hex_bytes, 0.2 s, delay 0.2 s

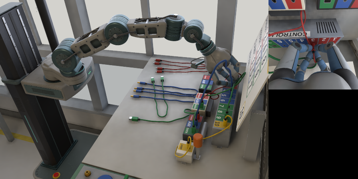R 316 660 898, 57 80 -18, 78 -46 42, 6, tips 0 -17 156, 17 0 157, 0 8 153, -8 0 152. Base. Camera 1634, -7 59 81, 99 12 0

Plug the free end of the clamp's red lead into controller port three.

7FD8007F7800800800C868007EC80581680080480082480C7D480080F800800800
